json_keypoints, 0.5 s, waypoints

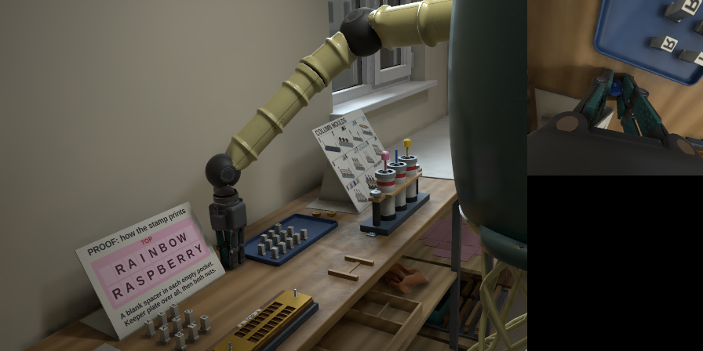R 736 165 23, 0 0 -100, -95 -31 0, 18. Camera -252 756 558, 78 -56 -27, -60 -79 -8
{"arm": {"points": [735.4, 164.7, 142.5, 753.6, 170.4, 22.5, 717.4, 158.8, 22.5]}}

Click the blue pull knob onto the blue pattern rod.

{"arm": {"points": [736.5, 143.8, 193.5, 750.9, 148.7, 73.6, 723.3, 139.1, 73.4]}}
